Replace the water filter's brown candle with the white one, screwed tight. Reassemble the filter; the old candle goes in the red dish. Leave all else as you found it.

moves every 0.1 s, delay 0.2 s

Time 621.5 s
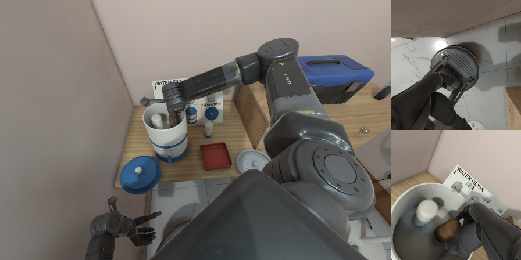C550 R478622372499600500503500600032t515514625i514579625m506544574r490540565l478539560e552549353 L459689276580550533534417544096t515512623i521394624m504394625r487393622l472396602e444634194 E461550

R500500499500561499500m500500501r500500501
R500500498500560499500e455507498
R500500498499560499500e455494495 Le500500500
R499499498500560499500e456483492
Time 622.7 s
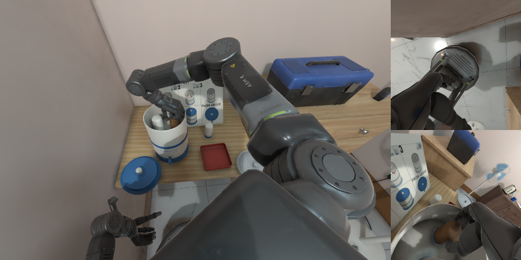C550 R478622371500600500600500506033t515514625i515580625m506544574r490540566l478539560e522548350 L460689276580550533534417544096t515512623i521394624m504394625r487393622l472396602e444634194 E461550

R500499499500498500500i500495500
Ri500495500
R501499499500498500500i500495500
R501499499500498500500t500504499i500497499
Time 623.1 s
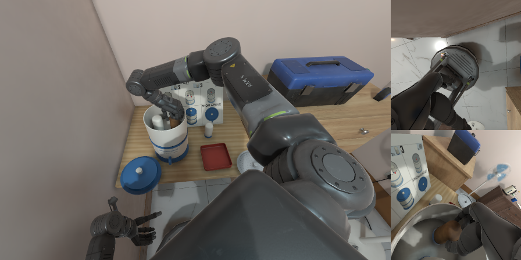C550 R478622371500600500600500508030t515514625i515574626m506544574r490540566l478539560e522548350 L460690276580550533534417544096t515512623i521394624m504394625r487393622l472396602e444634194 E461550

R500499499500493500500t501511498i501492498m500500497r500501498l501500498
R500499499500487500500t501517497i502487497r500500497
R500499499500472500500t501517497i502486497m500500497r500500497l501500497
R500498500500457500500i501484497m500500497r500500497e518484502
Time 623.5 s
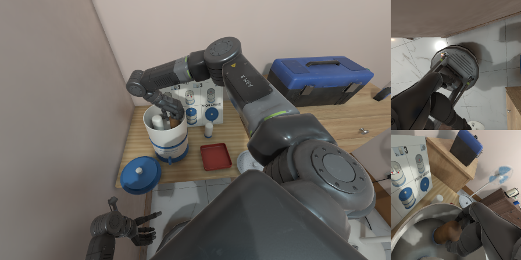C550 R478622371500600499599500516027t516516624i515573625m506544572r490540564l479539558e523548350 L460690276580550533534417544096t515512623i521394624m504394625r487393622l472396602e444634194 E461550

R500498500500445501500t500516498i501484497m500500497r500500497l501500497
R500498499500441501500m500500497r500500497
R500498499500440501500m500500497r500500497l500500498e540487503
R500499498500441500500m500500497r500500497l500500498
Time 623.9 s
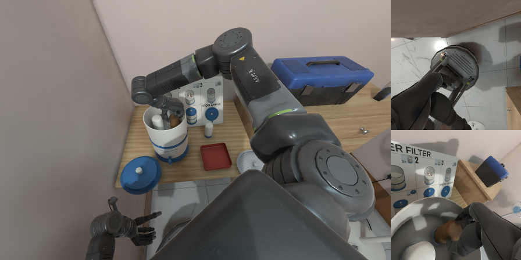C550 R478622372500600500570500572027t516517624i515573625m506544569r490540561l479539555e532542352 L460689276580550533534417544096t515512623i521394624m504394625r487393622l472396602e444634194 E461550

R500499498500441500500e551498500
R500499497500440500500t499515497m500500497r500501498l500501498
R501499497499440501500e562514494
R501499497499440501500 Le499498500
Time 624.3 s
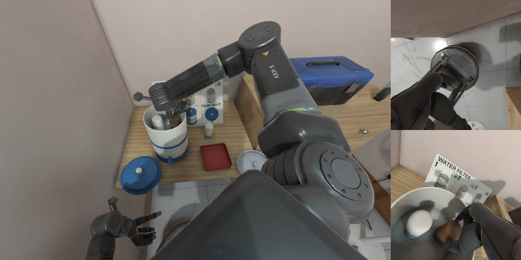C550 R478622372501600500491500600026t516518624i514574625m506544565r490540558l479540552e549540352 L460689276580550533534417544096t515512623i521394624m504394625r487393622l472396602e444634194 E461550

R501499497499443501500m500501499r499501499l500501499e549511490
R501499497500449500500
R501500497499453500500t498511498i503481496m500501499r500501499l500501499
R501499497499460501500
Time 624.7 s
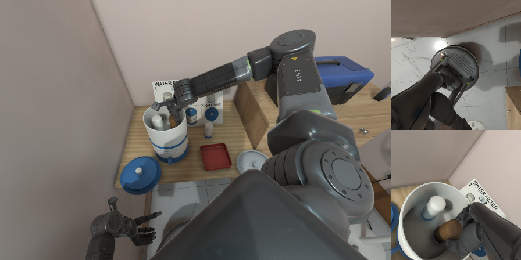C550 R477623371501600500433500575026t515519624i514576625m506544563r490541557l478541551e567544349 L459690276580550533534417544096t515512623i521394624m504394625r487393622l472396602e444634194 E461550

R501499498499465501500e505493497
R502499498499469500500t501511498r499502499e502499499
R501499499499470500500e503510500
R502499498499469500500
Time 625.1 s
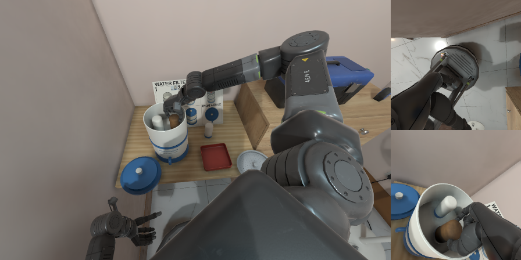C550 R478622371500600501406500535026t513520624i515576625m506545563r490542556l478541551e570542347 L459690276580550533534417544096t515512623i521394624m504394625r487393622l472396602e444634194 E461550

R502500498499467500500
R502499498499465499500
R501499498498459499500
R502499498498453499500
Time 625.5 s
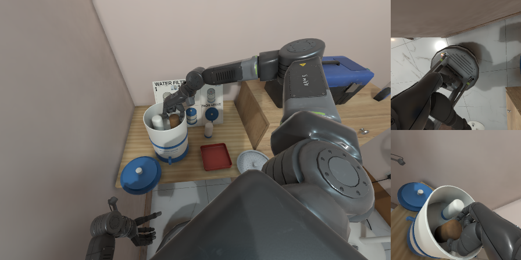C550 R478622372500600502400500494026t513519624i515576625m506545563r489543556l478542551e570549348 L460690276580550533534417544096t515512623i521394624m504394625r487393622l472396602e444634194 E461550

R502499498498447499500
R502499498499444499500e453510510
R502499498499441499500
R502499498499440499500
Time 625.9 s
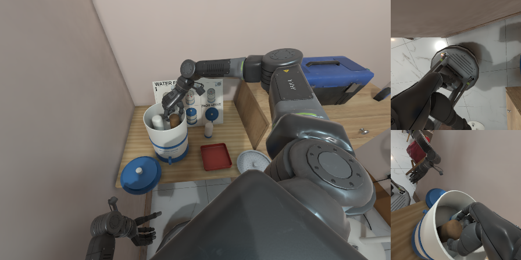C550 R478622372500600501431501428026t513519624i514576625m506545563r489543556l478542551e558555352 L460690276580550533534417544096t515512623i521394624m504394625r487393622l472396602e444634194 E461550

R502499498498440499500t503511498e438504501
R502499498499440498500
R502499498500440499500
R502499498500440499500t504513498i503481496
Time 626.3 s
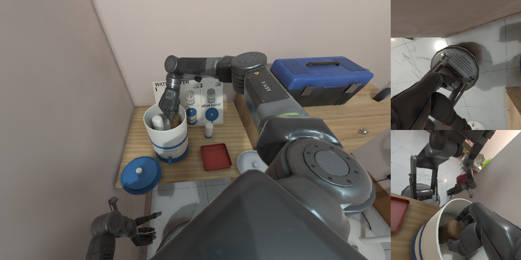C550 R478622371499600500491500400027t512518624i514575625m506545563r489543556l478542551e536557353 L460690276580550533534417544096t515512623i521394624m504394625r487393622l472396602e444634194 E461550

R502499499500440499500e462496493
R502498500500440499500t504516498i502483497
R501498500500452499500
R501498500500472499500
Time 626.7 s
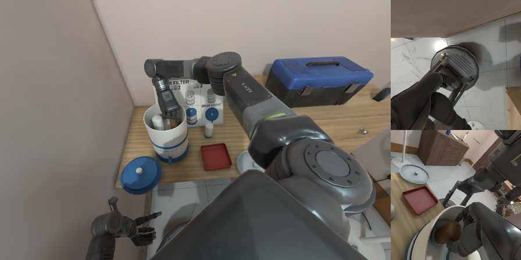C550 R478622371500600500570500429028t514516624i514573625m506545563r489543556l478542551e522555350 L460690276580550533534417544096t515512623i521394624m504394625r487393622l472396602e444634194 E461550

R501499500e495496499
Re499496499
hold
hold
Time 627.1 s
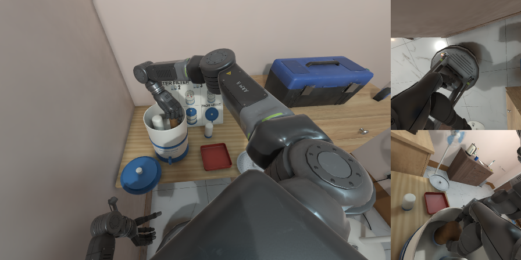C550 R478622371500600500581499441028t514516624i514573625m506545563r489543556l478542551e519554350 L460690276580550533533417544096t515512623i521394624m504394625r487393622l472396602e444634194 E461550

R501499499500502500500t501512498i502488497
R501499500500504500500t501504500i501496500
R501499500500510500500t500499500i500501500
R501499500500519500500t500499500i500501500
R501499499501535500500t501498500i500502500
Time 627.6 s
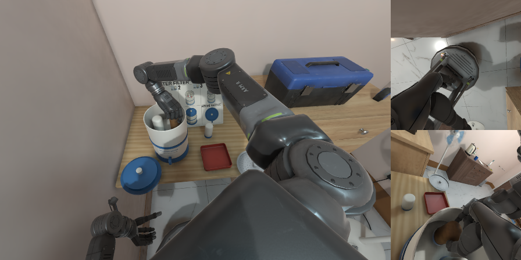C550 R478622371501600500578499438029t513515624i514574626m506545563r489543556l478542551e519555350 L460690276580550533534417544096t515512623i521394624m504394625r487393622l472396602e444634194 E461550

R500499498501549501500t501498500i500502500e519507506
R500499498500558501500t501496500i500506500m500500502r500499501l500499501
R500499499500561501500t501498500m500499506r500499502e541501507
R500499499500561500500t501501500i501503500m500498507r500498506l500499504
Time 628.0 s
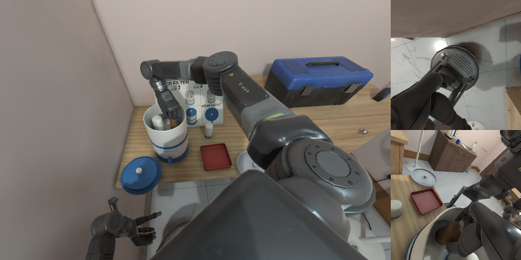C550 R478622371501600501544500410033t514513624i514576626m506545563r489543556l478541551e526557351 L460690276580550533534417544096t515512623i521394624m504394625r487393622l472396602e444634194 E461550

R500498499500561500500m500499507r500499504
R500498498500561501500t500502500m500500505r501497504l501499506e562497501
R500498498500561501500m500500504r500499505
R499497498500561501500l501499504e560490493
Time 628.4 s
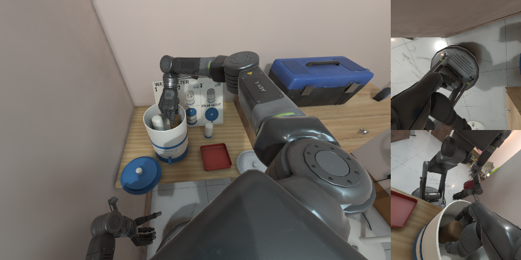C550 R478623372502600500468501405034t515513624i515580626m506543571r490541561l478540555e545557353 L460690276580550533534417544096t515512623i521394624m504394625r487393622l472396602e444634194 E461550

R499498498500560501500m500500501r500501503
R498497498501555502500
R499498498501550501500e535484489
R499498498501544501500e522479492
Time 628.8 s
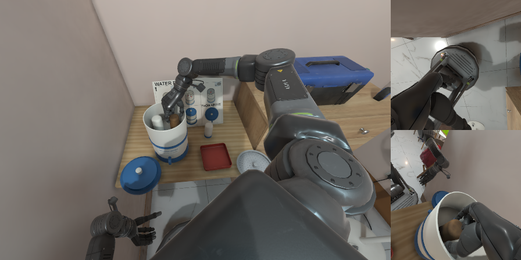C550 R478622372502600500407501462032t514514624i515581626m506543574r490540566l479539559e564553350 L459690276580550533534417544096t515512623i521394624m504394625r487393622l472396602e443634194 E461550

R500498498501539501500
R500499498501535501500t501498500
R500499498500533501500e506493497
R499499498500533500500e507504498
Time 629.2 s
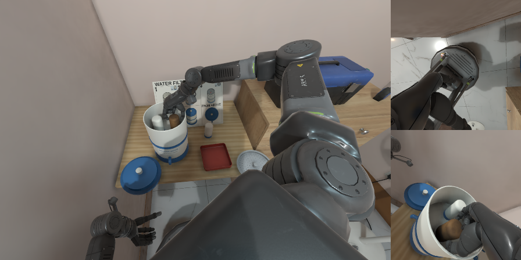C550 R478622372501600500401501514032t515515624i515581626m506543574r490540566l479539559e570546348 L459689276580550533534417544096t515512623i521394624m504394625r487393622l472396602e444634194 E461550

R499499498500535500500i500499499e504515500
R499498499501537500500
R499498500501541500500i500498500
R499499500501547500500i500497500
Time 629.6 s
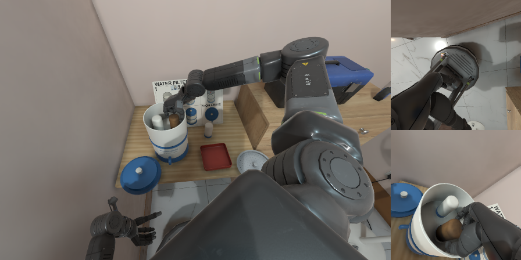C550 R478623371501600499413501549034t515513624i515581625m506543574r490540566l479539559e572549348 L459690276580550533534417544096t515512623i521394624m504394625r487393622l472396602e444634194 E461550

R498499499501553500500t500501500
R498499499501557500500e459502512 Le500501500
R498499499501559500500
R499499500501560499500e446502510
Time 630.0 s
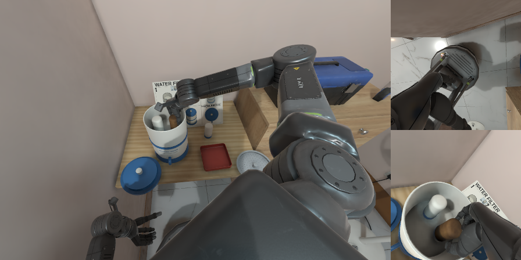C550 R478623371500600499466501594033t515514624i515580625m506543574r490540566l479539559e562552351 L459690276580550533534417544096t515512623i521394624m504394625r487393622l472396602e443634194 E461550

R499499499500560499500i500500501
R499499499500560499500i500501500e447507503
R499499498500561499500i500501500
R499499498500560499500e453501498 Le499500500
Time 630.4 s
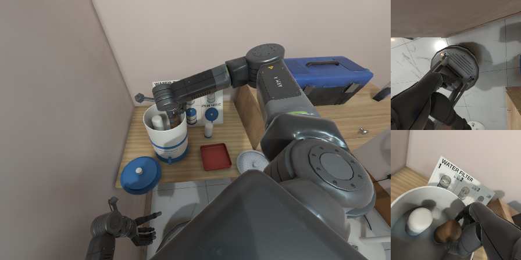C550 R478622372499600500541500591032t515514624i515579626m506543574r490540566l479539559e544553353 L459690276580550533534417544096t515512623i521394624m504394625r487393622l472396602e444634194 E461550

R500499497499560499500e455489496
R500498498500560499500e456476492
R499497499500554500500e464482493
R499498500500534500500
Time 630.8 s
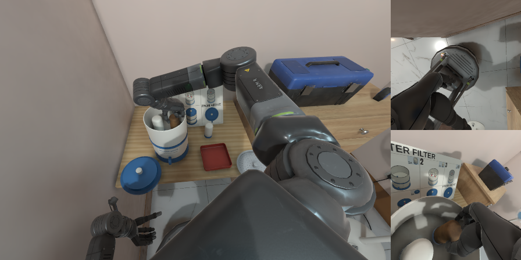C550 R478623371500600500593500536033t515514624i515580625m506543574r490540566l479539559e527551352 L460690276580550533534417544096t515512623i521394624m504394625r487393622l472396602e444634194 E461550

R500498500500515500500
R501500499
hold
hold
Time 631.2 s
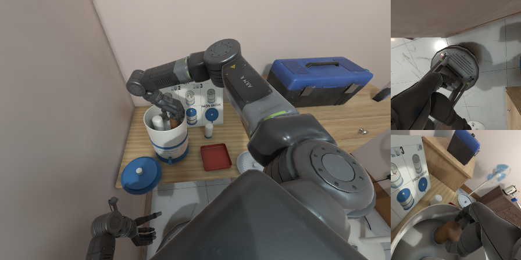C550 R478623371501600500600499506033t515514624i515580625m506543574r490540566l479539559e522549350 L460690276580550533534417544096t515512623i521394624m504394625r487393622l472396602e444634194 E461550

hold
Ri500496500
R500499499500499500500i500495500
R500499499500498500500i500495500
Ri500495500
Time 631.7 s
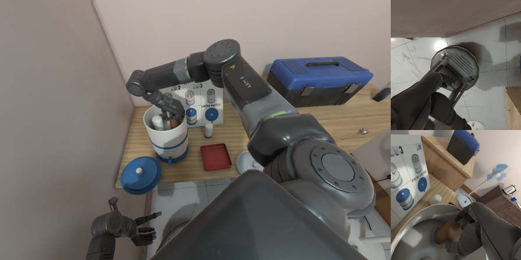C550 R478623371501600500600499507032t515514624i515578625m506543574r490540566l479539559e522549350 L460690276580550533534417544096t515512623i521394624m504394625r487393622l472396602e444634194 E461550

R500499499500498500500i500495500
R500499499500497500500i500499500
R500498499500492501500t500507499i501495499
R500498499500484501500t500513499i501489498m500500497r500500497l500500498e506493501
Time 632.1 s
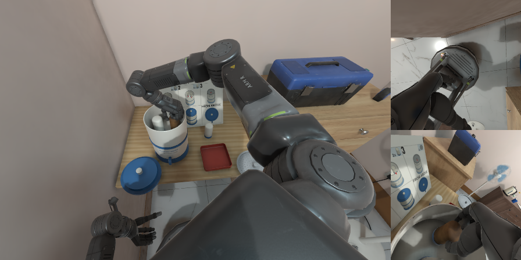C550 R478623371501600500600499510030t515514624i515573625m506543574r490540566l479539559e522549350 L460690276580550533534417544096t515512623i521394624m504394625r487393622l472396602e444634194 E461550

R500498499500467500500t501517498i502484497l501500497
R500498499500451500500t500515498m500500497r500500497e519482502
R501498499500441500500t500516497i502483496m500500497r500500497l501501497
R500498499500438500500m500500497r500500497
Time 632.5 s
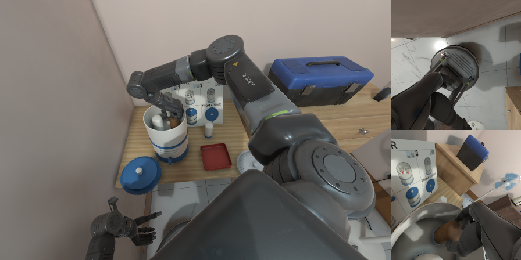C550 R478622371500600500593500537027t516517624i515573625m506543571r490540563l479539557e526544351 L460689276580550533534417544096t515512623i521394624m504394625r487393622l472396602e444634194 E461550

R500498498500438500500m500500497r500500497l500500498e542486502
R500498497500438500500m500500497r500500497l500500498e550494501
R501498497500438501500e559503499
R501498497499438501500m500500497r500501498l500501498
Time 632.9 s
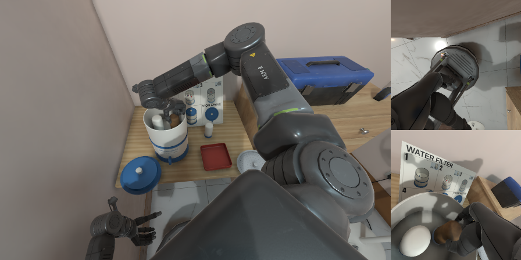C550 R478622372501600500530500596026t516517624i515573625m506543567r490540559l479540554e541539352 L460689276580550533534417544096t515512623i521394624m504394625r487393622l472396602e444634194 E461550

R501498497499438501500e564513492
R501498497500439500500
R501497497500445501500t498513498m500501498r499501499l500501499
R501497497500453501500
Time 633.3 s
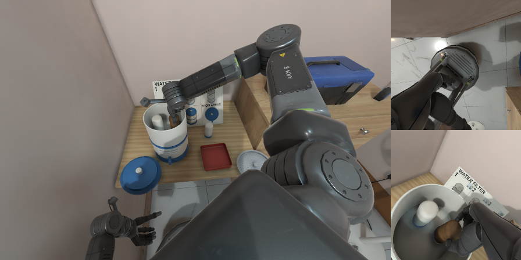C550 R478622371501600500452501588025t517519624i514575625m506543564r491541557l479540552e563543350 L459689276580550533534417544096t515512623i521394624m504394625r487393622l472396602e444634194 E461550

R501498497499458501500
R501498498499462500500t499511498m500501500r500501499
R502497498499466500500
R502497499499468500500e503509500
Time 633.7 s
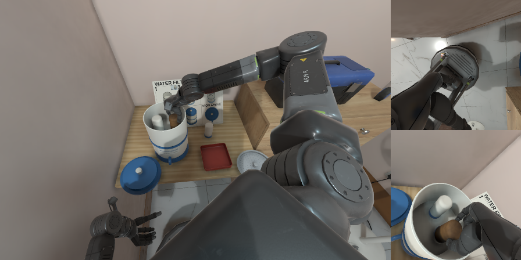C550 R478622371501600500415500552025t514520624i514576625m506544563r490542557l478541552e571543347 L459689276580550533534417544096t515512623i521394624m504394625r487393622l472396602e444634193 E461550

R502497499499468500500e504522501
R502498499499466500500e502529502
R502498498499463500500e495531503 Le500500500
R501497498499460500500e486531505
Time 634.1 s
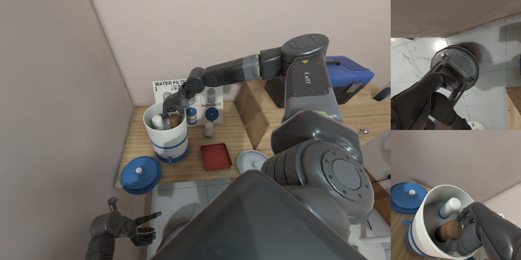C550 R478622371501600501401501512026t514520624i514576625m506545563r490542556l478541551e571549348 L460690276580550533534417544096t515512623i521394624m504394625r487393622l472396602e444634194 E461550

R502497498498452500500
R502497498498444500500
R501497498498439500500
R501496498499442500500e444505510
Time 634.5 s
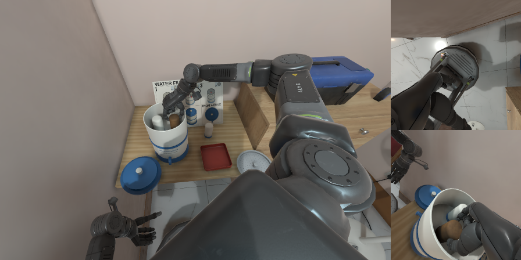C550 R478622371500600501414501449026t514519624i514576625m506545563r490542556l478541551e563559350 L460690276580550533534417544096t515512623i521394624m504394625r487393622l472396602e444634194 E461550

R500497498499460500500t502514498r500501500
R500497499499481499500
hold
hold
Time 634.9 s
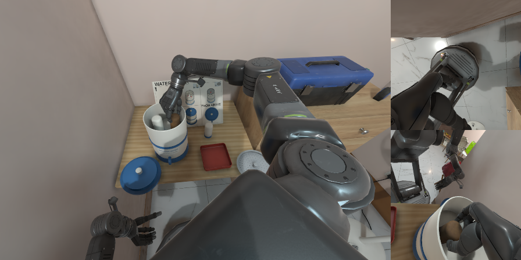C550 R478621371499600500452500412027t514517624i515573625m506545563r490543556l478541551e548560353 L460689276580550533534417544096t515512623i521394624m504394625r487393622l472396602e444634194 E461550

hold
R499491498
R499481498
R499467499
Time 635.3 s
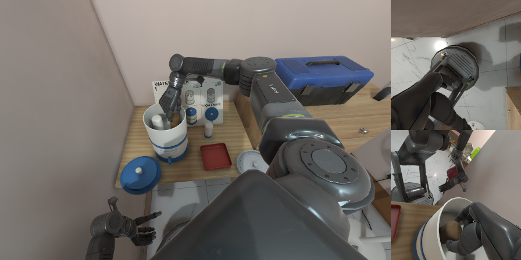C550 R478620371500600499454499411027t514516624i515573625m506545563r490543556l478541551e547560353 L459689276580550533534417544096t515512623i521394624m504394625r487393622l472396602e443634194 E461550

R500457498
R500450499e503480500
R500448498e501477500 Le500498501
R500448499e500477499
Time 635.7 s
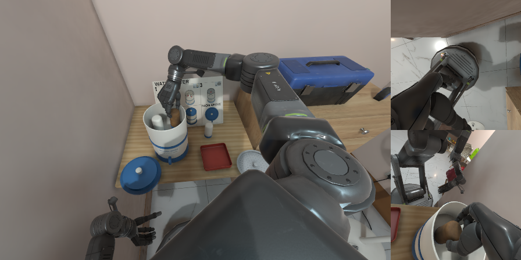C550 R478607371500600500454500411027t514516624i515572625m506545563r490543556l478541551e549555353 L459690276580550533534417544096t515512623i521394624m504394625r487393622l472396602e443634194 E461550

R501451498t502516497e500481499
R512457495500504500500e516485497
R526465491500508500500e533488495
R543484486500513500500e557498489
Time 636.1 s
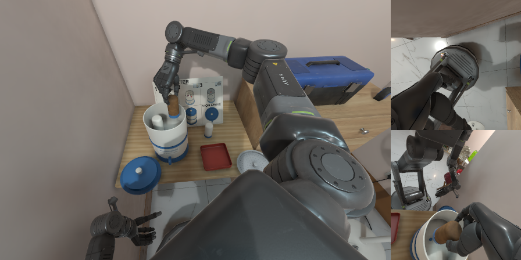C550 R478591371500600500453500412027t515516624i515573625m506545563r490543556l478541551e550547352 L460689276580550533534417544096t515512623i521394624m504394625r487393622l472396602e443634194 E461550

R552501483500516500500e567505483
R555517482500519500500e572511476
R552526483500521500500e567514472
R546534484500522499500e561514468
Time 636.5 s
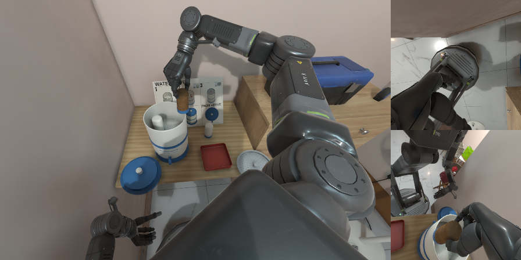C550 R494587367500600500439500421027t515516624i515573625m506545563r490543556l478541551e573548347 L459690276580550533534417544096t515512623i521394624m504394625r487393622l472396602e443634194 E461550

R540540487500522499500
R534547489499523500500
R530551491499523500500
R526554492500524500500
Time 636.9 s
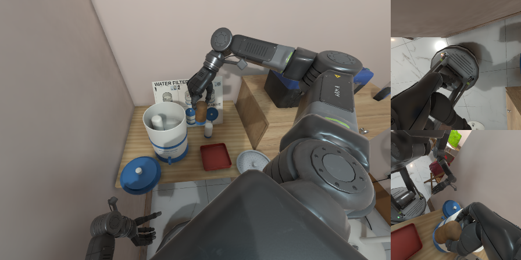C550 R512603362501600500417501444027t515516624i515573625m506545563r490543556l478541551e593553336 L459690276580550533534417544096t515512623i521394624m504394625r487393622l472396602e443634194 E461550

R522555493501523500500
R519556494501522500500
R518557495500520500500
R517557496500519500500
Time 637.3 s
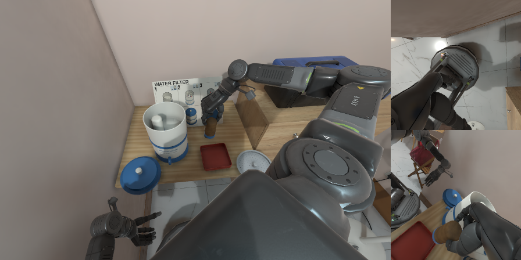C550 R520621359500600500405500468027t515516624i515573625m506545563r490543556l478541551e603554326 L459690276580550533534417544096t515512623i521394624m504394625r487393622l472396602e443634194 E461550

R515556496500517500500
R511546497501513500500
R507534498501509500500
R502518499
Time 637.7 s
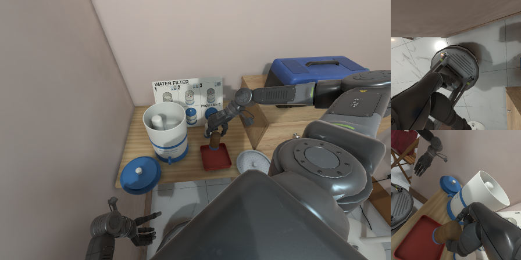C550 R527643358500600499400500491027t515516624i515573625m506545563r490543556l478541551e604555325 L459690276580550533534417544096t515512623i521394624m504394625r487393622l472396602e443634194 E461550

hold
hold
hold
hold
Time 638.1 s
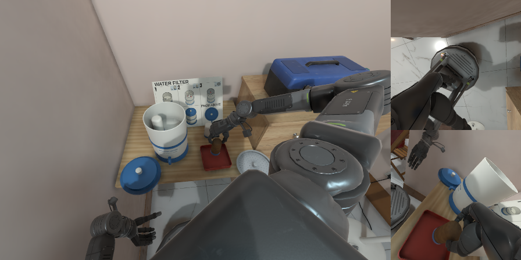C550 R528650358500600500400500497027t515516624i515573625m506545563r490543556l478541551e603556326 L459690276580550533534417544096t515512623i521394624m504394625r487393622l472396602e443634194 E461550

hold
R498499501
hold
hold
